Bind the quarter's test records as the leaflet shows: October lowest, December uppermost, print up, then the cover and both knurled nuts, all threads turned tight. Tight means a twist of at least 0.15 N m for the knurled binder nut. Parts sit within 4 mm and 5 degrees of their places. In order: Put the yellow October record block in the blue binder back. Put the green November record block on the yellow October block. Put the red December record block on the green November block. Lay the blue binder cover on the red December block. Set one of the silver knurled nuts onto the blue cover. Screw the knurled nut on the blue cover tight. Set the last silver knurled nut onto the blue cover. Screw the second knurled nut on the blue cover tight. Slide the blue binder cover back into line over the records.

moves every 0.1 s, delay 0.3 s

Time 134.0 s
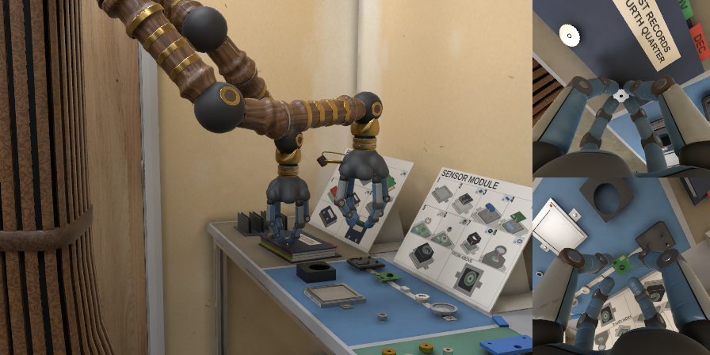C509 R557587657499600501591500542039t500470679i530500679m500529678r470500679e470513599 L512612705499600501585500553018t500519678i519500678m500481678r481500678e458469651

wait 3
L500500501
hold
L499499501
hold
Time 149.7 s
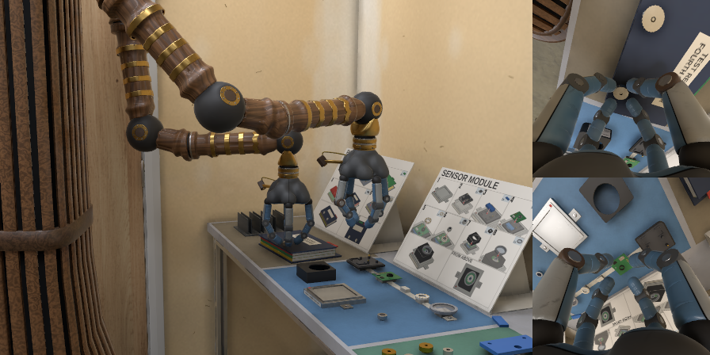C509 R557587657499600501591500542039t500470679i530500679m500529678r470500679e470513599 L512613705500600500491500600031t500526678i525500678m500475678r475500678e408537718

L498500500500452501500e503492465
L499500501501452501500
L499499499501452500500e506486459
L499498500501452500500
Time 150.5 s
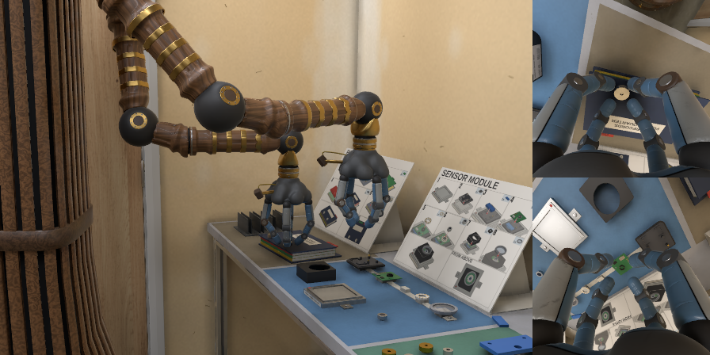C509 R557587657499600501591500542039t500470679i530500679m500529678r470500679e470513599 L512613705500600499401500511034t500527679i527500679m500473679r473500679e409531693

L500498500501452500500
L500498500501452500500
L499499500501452499500
L499499501501452499500
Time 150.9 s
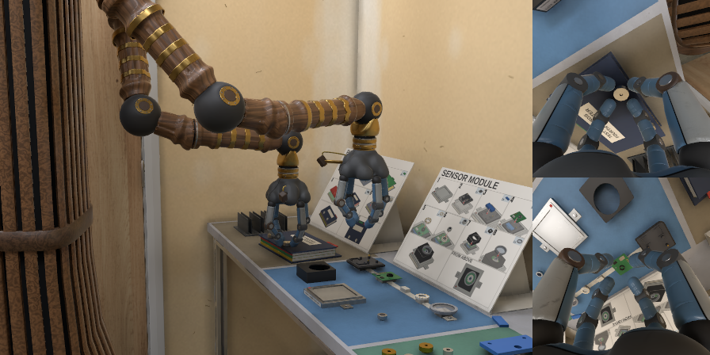C509 R557587657499600501591500542039t500470679i530500679m500529678r470500679e470513599 L512613705500600499425499434034t500527679i527500679m500473679r473500679e413522677

L499499501501452500500
L499499501501452500500
L500499500501452500500
L500498501500452500500
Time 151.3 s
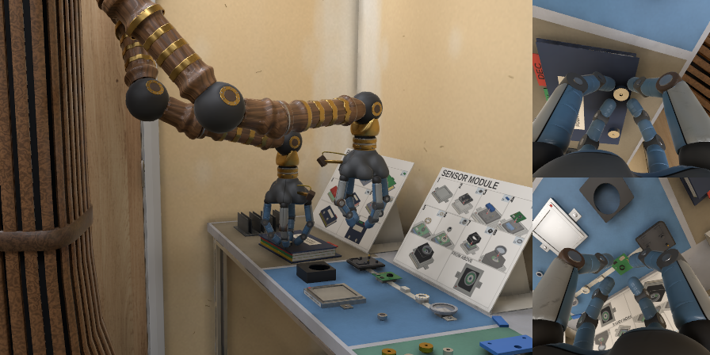C509 R557587657499600501591500542039t500470679i530500679m500529678r470500679e470513599 L512613705500600499489499401034t500527679i527500679m500473679r473500679e420512664

L499498501500453500500
L499499501501453500500
L499500501501452500500
L499501501501452500500
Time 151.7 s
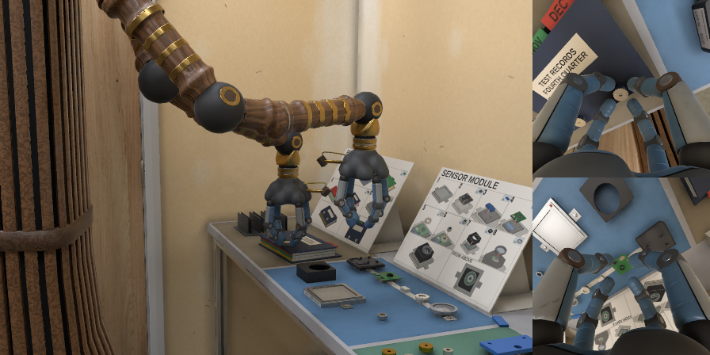C509 R557587657499600501591500542039t500470679i530500679m500529678r470500679e470513599 L512613705500600499558499419034t500527679i527500679m500473679r473500679e430500655

L499501501500452500500
L499501500500452500500
L499501500500455500500
L499501500501472500500
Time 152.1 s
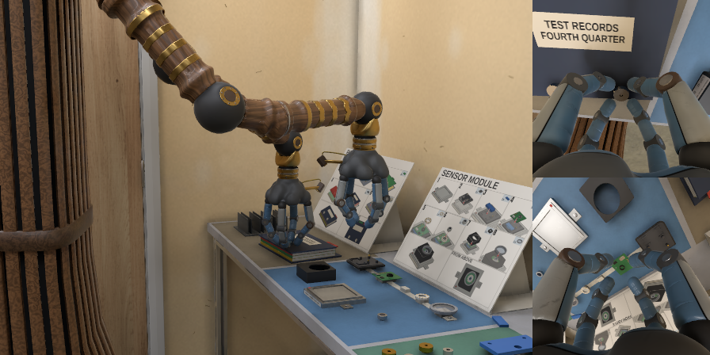C509 R557587657499600501591500542039t500470679i530500679m500529678r470500679e470513599 L512613705500600500598500478034t500527679i527500679m500473679r473500679e440488651

hold
hold
hold
L498499502t500494500i495500500m500505500r505500500
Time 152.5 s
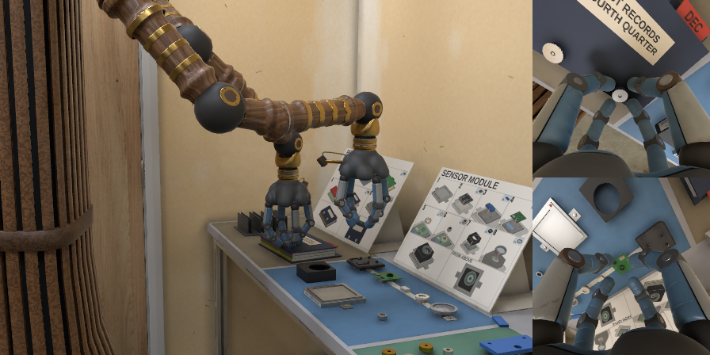C509 R558587657499600501591500542039t500470679i530500679m500529678r470500679e470513599 L512614705500600501595500530034t500527679i527500679m500473679r473500679e449480650

L499499502499501500500t500490500i490500500m500510500r510500500
L499499501t500497498i496500498m500505498r504500498
L499499501500502500500t500499500i499500500m500502500r501500500
L498499501500506500500t500499500i500499500m500501500r500499500
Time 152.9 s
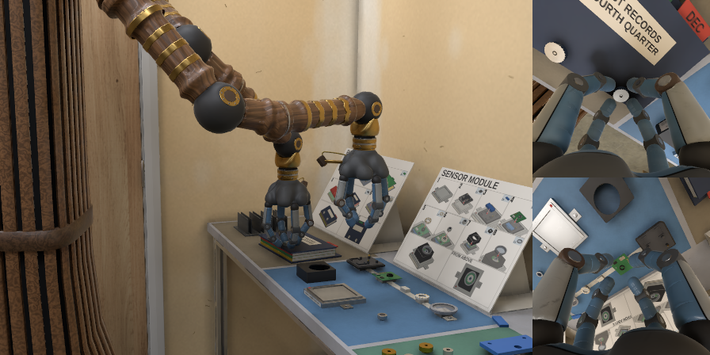C509 R557587657499600501591500542039t500470679i530500679m500529678r470500679e470513599 L512614705500600501596500530029t500524679i525500679m500475679r475500679e448480650

L498499501500511500500t500494499i492500498m500508497r507500498
L498499501500514500500t500490495i485500493m500515492r514500493
L499499501500515500500t500488493i483500491m501518490r518500491
L499499501500516500500r516500491
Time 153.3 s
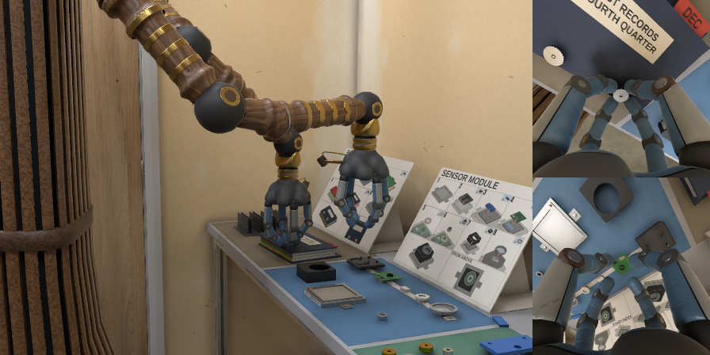C509 R557587657499600501591500542039t500470679i530500679m500529678r470500679e470513599 L512614705500600500597500523022t500520679i522500679m500479679r479500679e448480650

L499499501500516500500m501516491
L499499501500516500500m500516491
L499499501500518500500
L499499501499529500500
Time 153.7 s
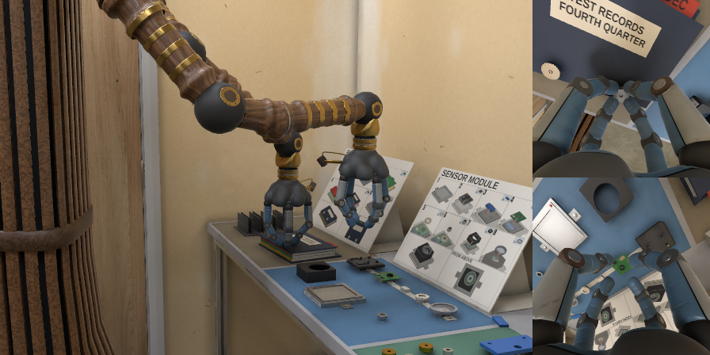C509 R557587657499600501591500542039t500470679i530500679m500529678r470500679e470513599 L512614705500600501600500500018t500519678i519500678m500481678r481500678e445484650

L499499501499541500500
L499499501500547499500
L499499501500548499500
L499499501499548500500
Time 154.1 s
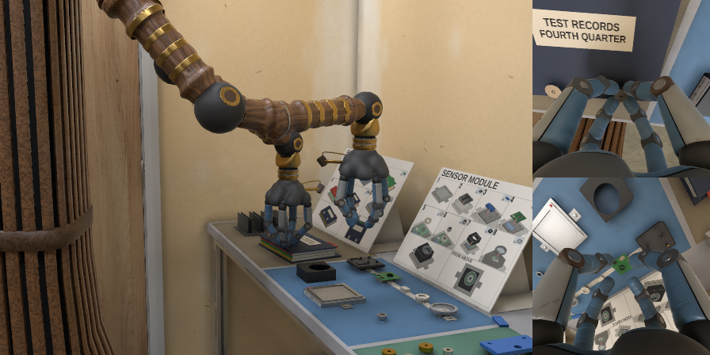C509 R557587657499600501591500542039t500470679i530500679m500529678r470500679e470513599 L512614705500600500593501463018t500518678i519500678m500481678r481500678e440488651

L499499502499548500500
L499499502499547500500
L499499501500547500500
L499499501500548500500
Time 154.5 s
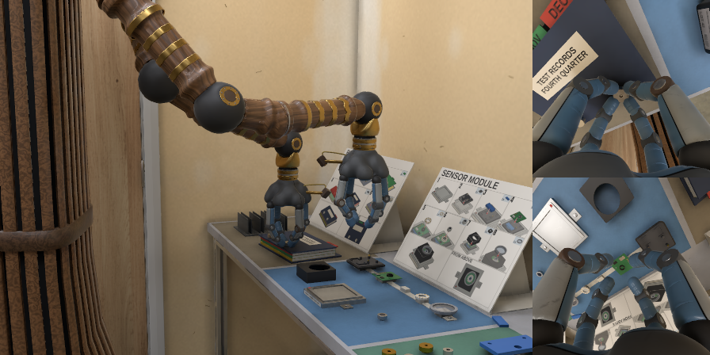C509 R557587657499600501591500542039t500470679i530500679m500529678r470500679e470513599 L512614705500600500544500410018t500519678i519500678m500481678r481500678e430500655

L499499501499548500500
L499499501499548500500
L499499501499548500500
L499499501499547500500
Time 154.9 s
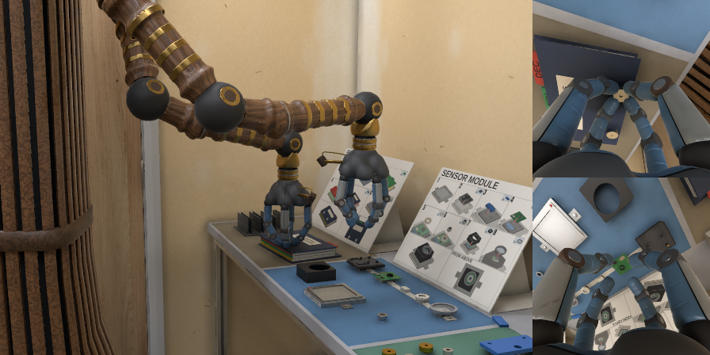C509 R557587657499600501591500542039t500470679i530500679m500529678r470500679e470513599 L512614705500600501482501402018t500519678i519500678m500481678r481500678e420511664

L499499501499547500500
L499499501499548500500
L499499501499548500500
L499499501499547500500
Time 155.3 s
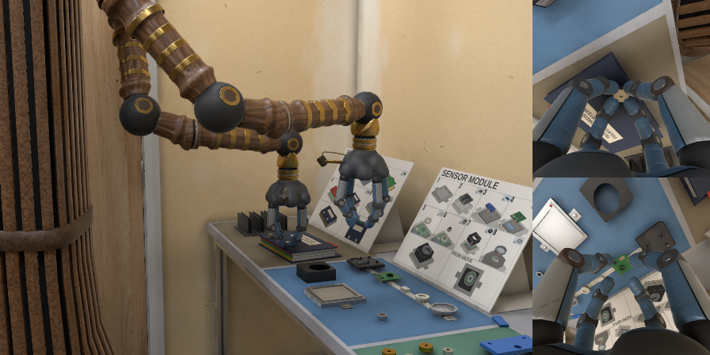C509 R557587657499600501591500542039t500470679i530500679m500529678r470500679e470513599 L512614705500600501416500446018t500519678i519500678m500481678r481500678e413522676

L499499501499547500500e498514536
L499499501499548500500
L499498501499548500500
L499498501499548500500e503508530
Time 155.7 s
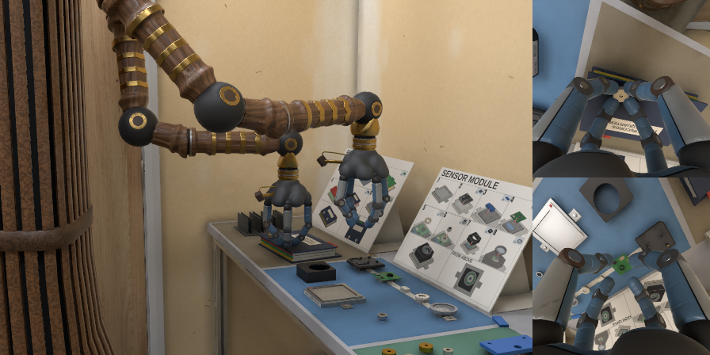C509 R557587657499600501591500542039t500470679i530500679m500529678r470500679e470513599 L512614705500600500400500506018t500519678i519500678m500481678r481500678e408531693

L498499501499547500500
L498499501499547500500e503503519
L498498501500548500500
L498498501500548500500
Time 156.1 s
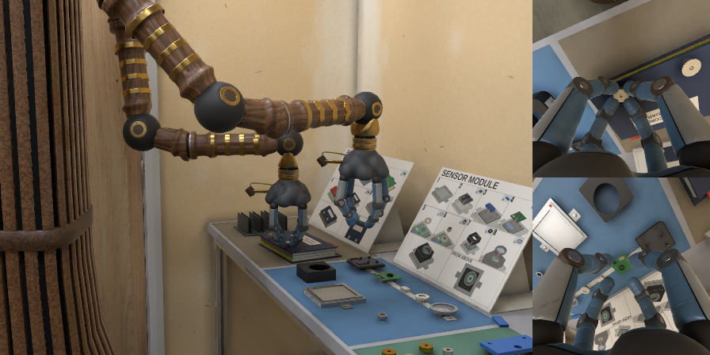C509 R557587657499600501591500542039t500470679i530500679m500529678r470500679e470513599 L512614705499600500437499577018t500519678i519500678m500481678r481500678e408536709

L499499501499547500500e503501506
L499498501499547500500
L499498501500548499500
L499499501500548499500
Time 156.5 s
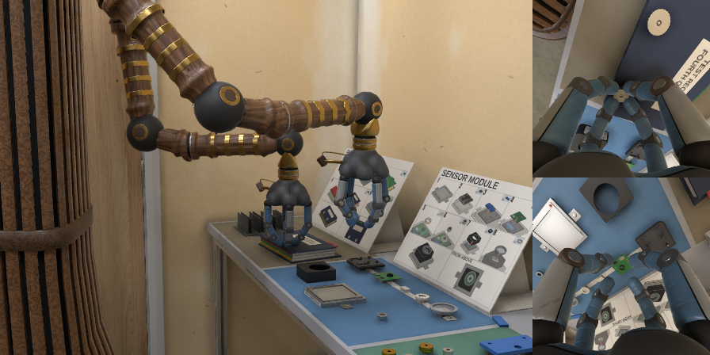C509 R557587657499600501591500542039t500470679i530500679m500529678r470500679e470513599 L512614705499600501504499600018t500519678i519500678m500481678r481500678e408537718

L499498501500547500500e503499497
L499498501500547500500i484501491m500515492
L499498500499545500500
L499498500499528500500
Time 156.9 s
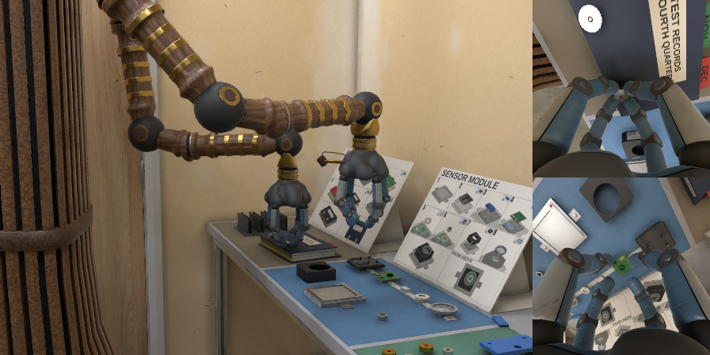C509 R557587657499600501591500542039t500470679i530500679m500529678r470500679e470513599 L512614705500600501570500572018t500518678i519500678m500481678r481500678e408538722

hold
L499498500500501499500
hold
Lt500492496i488500493m500512494r512501494
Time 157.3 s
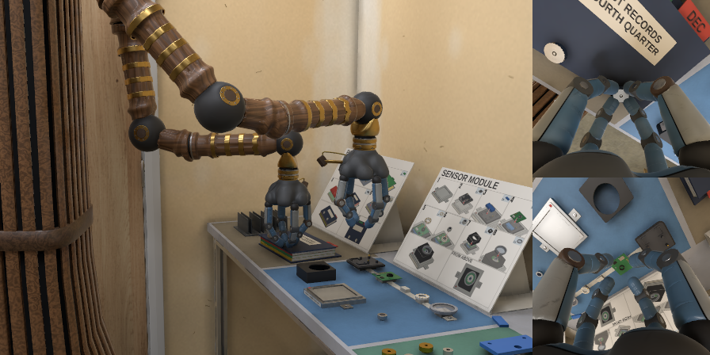C509 R557587657499600501591500542039t500470679i530500679m500529678r470500679e470513599 L512614705499600500596501528018t500519678i519500678m500481678r481500678e409538723

L499498500500499500500t500497499i496500498m500504498r504500498
L499498500500498500500t500501500i501500500m500499500r499500500
L499497500500496500500t500501500i501500500m500499500r499500500
L499497500500492500500t500502500i501500500m500498500r498500500
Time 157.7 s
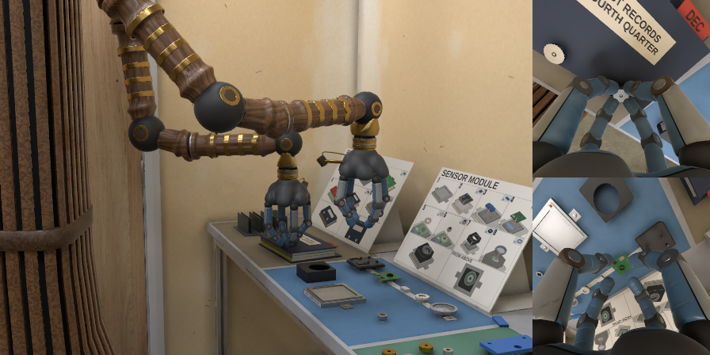C509 R557587657499600501591500542039t500470679i530500679m500529678r470500679e470513599 L512614705500600500596500528018t500519678i519500678m500481678r481500678e408538723

L499496499500477500500t500502499i502500499m500498499r498500499
L499497499500460500500t500505500i505500500m500495500r495500500e502499490
L498498500500453500500t500505500i505500500r495500500
L498499500500452500500t500504501r495500501e501498489
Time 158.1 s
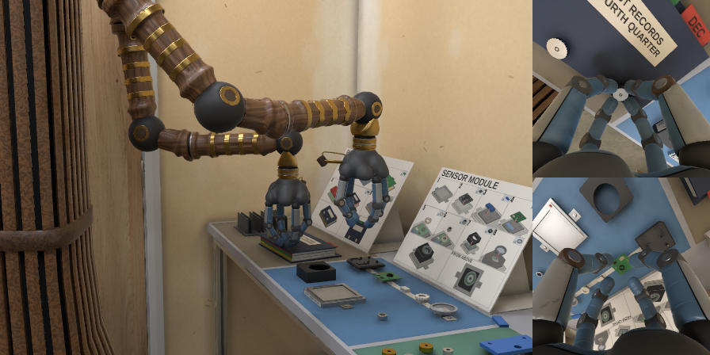C509 R557587657499600501591500542039t500470679i530500679m500529678r470500679e470513599 L512613705500600500592500539023t500521678i521500678m500478679r479500678e409538723

L499499501500451500500m500498500
L498500500500452500500t500501500
L498500501500452500500t500501500m500499500e502498484
L498499500500452500500
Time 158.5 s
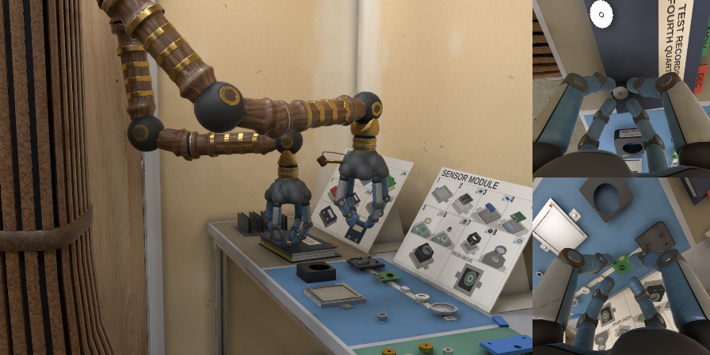C509 R557587657499600501591500542039t500470679i530500679m500529678r470500679e470513599 L512612705500600500553500585032t500526678i526500678m500474679r475500678e408538721

L498499499500452501500
L499499501500452501500e502496476
L499499500500452500500
L498499500501452500500e501493469
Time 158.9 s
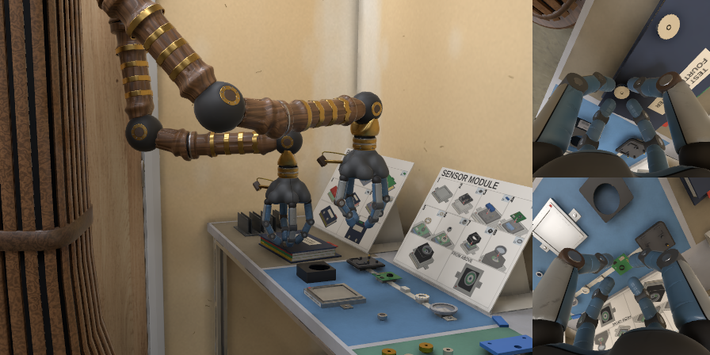C509 R557587657499600501591500542039t500470679i530500679m500529678r470500679e470513599 L512612705500600500474500596034t500527679i527500678m500473679r473500678e408537717

L498499500501452500500
L498499499500452500500e504488460
L498499500500452500500
L498499500501452500500
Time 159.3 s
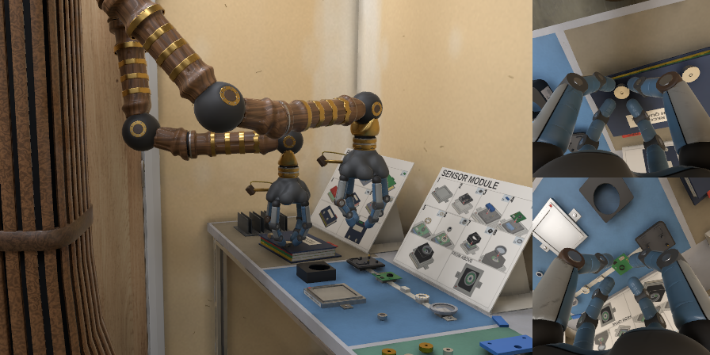C509 R557587657499600501591500542039t500470679i530500679m500529678r470500679e470513599 L512612705500600499416500554034t500527679i527500678m500473679r473500678e407536708

L499499501501452500500
L499499500501452500500e514479460
L499499501501452500500
L500499500501452500500
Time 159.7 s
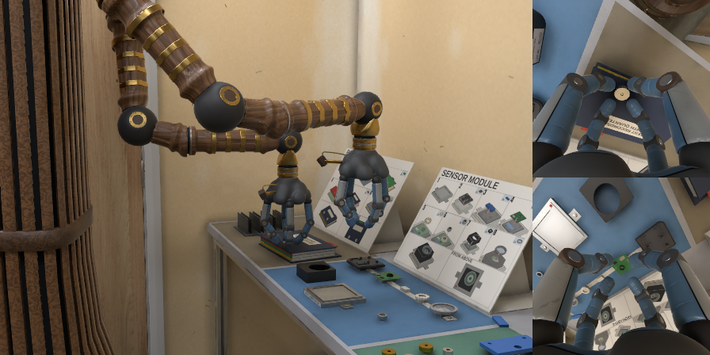C509 R557587657499600501591500542039t500470679i530500679m500529678r470500679e470513599 L511613705500600499401500483034t500527679i527500678m500473679r473500678e408530691

L500499501501452500500
L499499501501452500500
L499498501501452500500
L499498501501452500500
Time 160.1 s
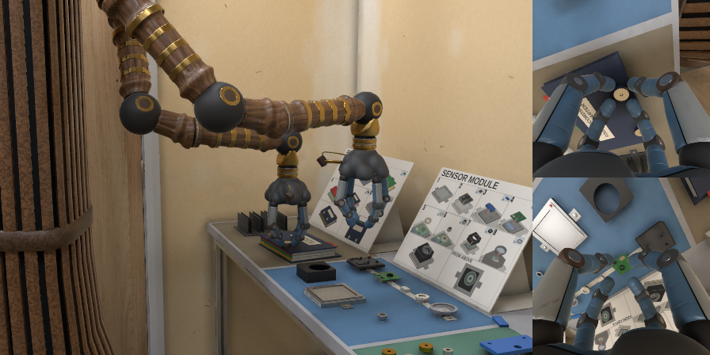C509 R557587657499600501591500542039t500470679i530500679m500529678r470500679e470513599 L512613705500600499438499422034t500527679i527500678m500473679r473500678e413521675

L499499501501452500500
L499499501500452500500
L500499500500452500500
L500499500501452500500
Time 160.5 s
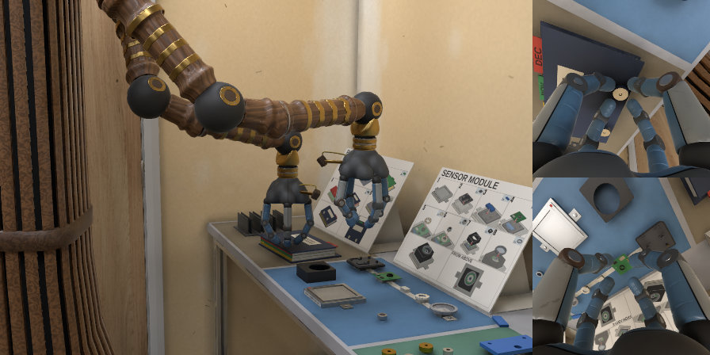C509 R557587657499600501591500542039t500470679i530500679m500529678r470500679e470513599 L511613705500600500507500400034t500527679i527500678m500473679r473500678e421510662

L499499501501452500500
L499500501501452500500
L499501501501452500500
L499501500500453500500
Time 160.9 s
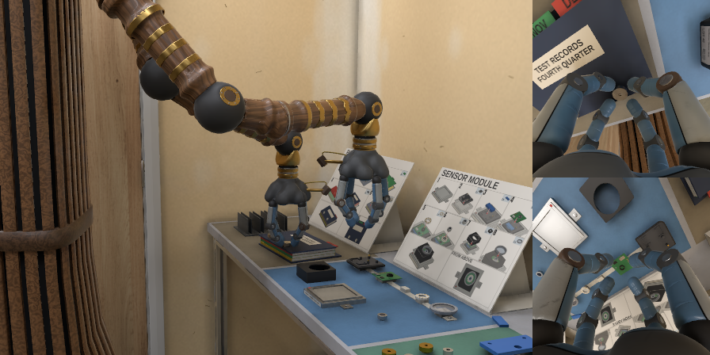C509 R557587657499600501591500542039t500470679i530500679m500529678r470500679e470513599 L512613705500600500572500430034t500527679i527500678m500473679r473500678e431498654

L499501501500453500500
L499501501501455500500
L499500501501472500500
L499499501500491500500
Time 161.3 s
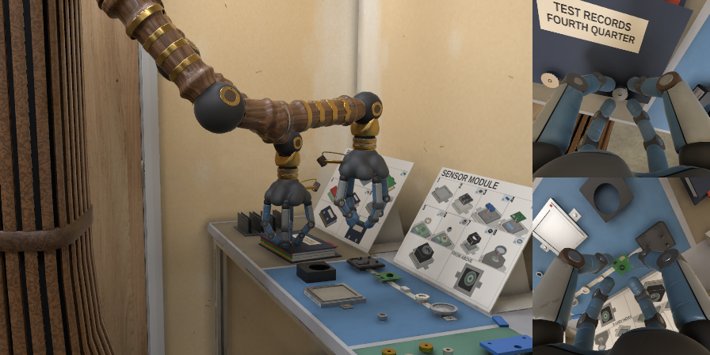C509 R557587657499600501591500542039t500470679i530500679m500529678r470500679e470513599 L512613705500600500600500496034t500527679i527500678m500473679r473500678e442487651

hold
hold
hold
Lt500497500i498500500m500502500r502500500
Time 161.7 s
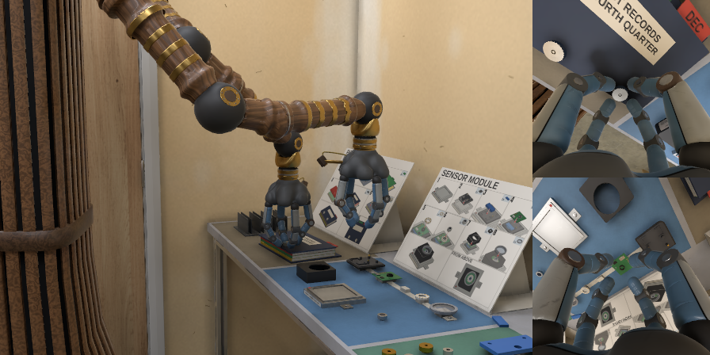C509 R557587657499600501591500542039t500470679i530500679m500529678r470500679e470513599 L512614705500600500595500530034t500527679i527500678m500473679r473500678e448481650

L499500501500501500500t500492500i493500500m500508500r507500500
L498501502t500498500i499500500m500502500r501500500
L498500502500501500500t500495498i493500497m500508497r507500497
L499499501500506500500t500496500i497500500m500504500r503500500
L499499501500513500500t500496501
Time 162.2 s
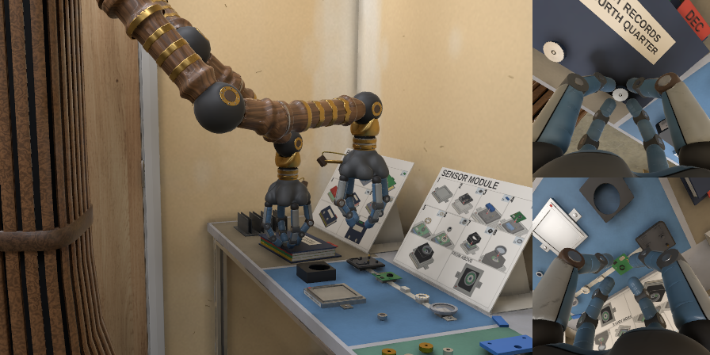C509 R557587657499600501591500542039t500470679i530500679m500529678r470500679e470513599 L512614705500600500596500529029t500524679i525500679m500475679r475500679e448481650

L499500501500527500500t500502501i503500502m500497501r502500502
L499500500500541500500t500497498i496500498m500505497r504500498
L499500501500547500500t500492495i489500494m501512493r510500494
L499500502499548500500t500488493i483500490m501518490r515500490
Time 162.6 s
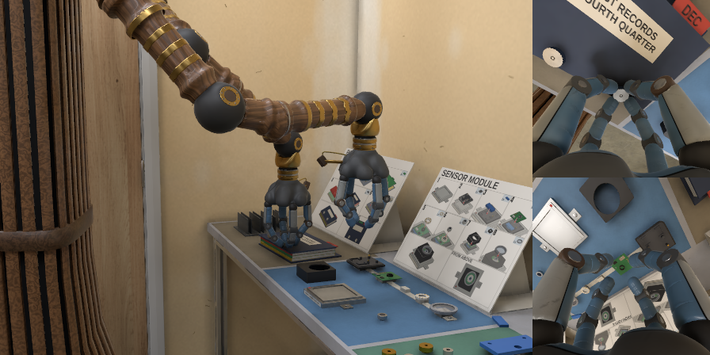C509 R557587657499600501591500542039t500470679i530500679m500529678r470500679e470513599 L511614705500600501597500522021t500520679i521500678m500480679r479500678e446482650

L499500502499548500500i484501491
L499499501499548499500r513499492
L499499501499548499500m503516491r513498492
L499499501499548500500i486502492m504516491
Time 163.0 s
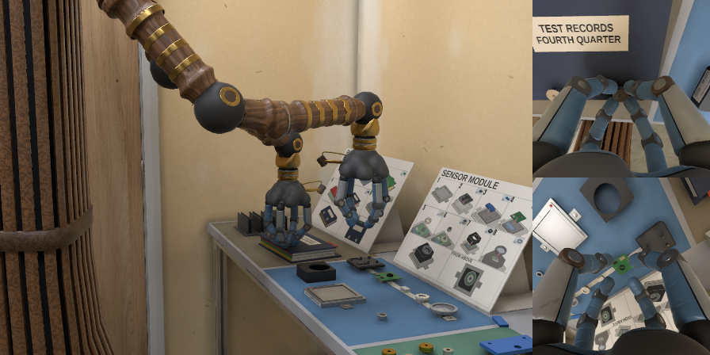C509 R557587657499600501591500542039t500470679i530500679m500529678r470500679e470513599 L511614705500600501589501455019t500519678i521499678m499480678r481500678e437492652

L499499501500548500500
L500499501499548500500
L500499501499547500500
L499499501499547500500
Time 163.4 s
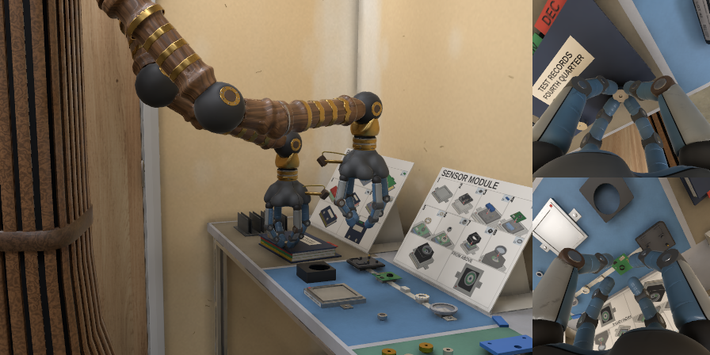C509 R557587657499600501591500542039t500470679i530500679m500529678r470500679e470513599 L511614705500600500544500410019t500519678i520499678m498480678r481501677e427504658

L499498501499548500500i486502493m505517491r513497492
L499499501499548500500
L498499501499547500500
L498498501499547500500
